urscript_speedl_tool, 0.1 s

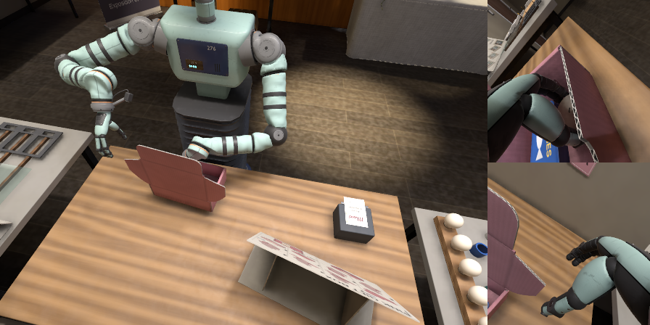R -396 641 571, 23 97 -7, -29 0 -96, 69, tips 12 -2 105, 18 80 105, 3 80 105. L -231 883 647, 0 100 1, 100 0 -3, 49, tips 13 -10 104, 18 -72 105, 4 -71 105. Base. Camera 1689, 3 78 62, 100 -4 0

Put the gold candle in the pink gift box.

speedl(in_tool([0.000, 0.000, 0.000, 0.00, 0.00, 0.00]), a=5) # right
rq_move(34) # right
set_thumb([0.000, 0.000, 0.000]) # right
set_index([0.000, 0.000, 0.000]) # right
set_middle([0.000, 0.000, 0.000]) # right
speedl(in_tool([0.001, 0.005, 0.004, 0.00, 0.00, 0.00]), a=5) # left
rq_move(145) # left
set_thumb([0.000, 0.000, 0.000]) # left
set_index([0.000, 0.000, 0.000]) # left
set_middle([0.000, 0.000, 0.000]) # left
set_base([0.000, 0.000, 0.00])
